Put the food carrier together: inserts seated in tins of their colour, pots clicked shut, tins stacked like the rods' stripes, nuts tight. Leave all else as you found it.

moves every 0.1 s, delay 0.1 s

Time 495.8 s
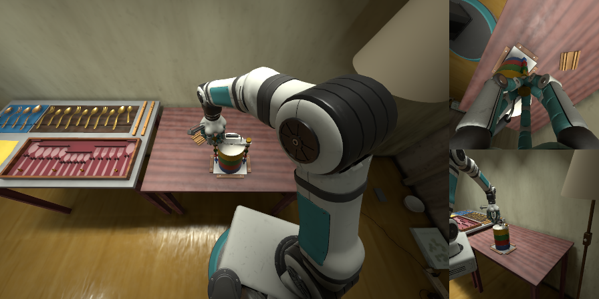C557 R485657362500600500536500593018t500484646i514493646m513511646r493516645l484497645e530544285

R501498499500511500500i475514480m478482482r509473482l528501482
R501498499500512500500
R501498499500512500500i476516480m476484482r508473482l528499482
R501497499500512500500i476517479m474486482r507473482l528497482
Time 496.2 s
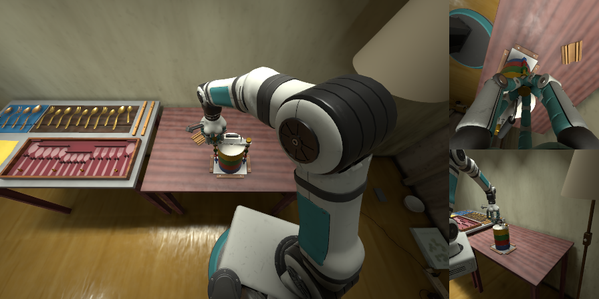C557 R485657362500600500551500586017t500484646i513491646m515509645r494516645l484499645e530544285

R501497499500512500500i476519479r506472482l529496482
R501497499500511500500i477520480m473487483r505472482l529494482
R501497498500507500500t501520487m472488483r504471482l530493482
Rt501520487i478522480r503470482l530491482
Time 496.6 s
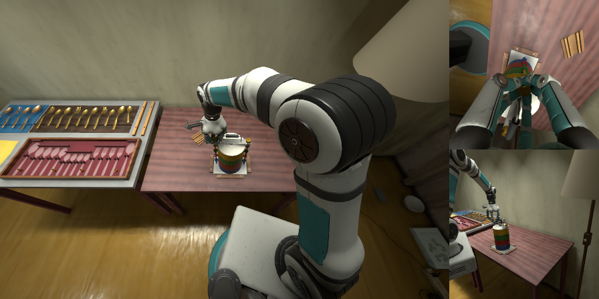C557 R485657362500600500561500579017t500484646i512490646m515508645r495516645l484499645e530544285

Rt501520487i479523480m471489483r502470482l530490482
Rt501520487i479524480m471489483l530489482
Rt501520487i479525479r501469481l530488481
Rt501520487m471490482r500469481l531487481
R501496499t501520487i479526479r500468481l531486481
R501495499t501520487i480527479m470490483r500468481
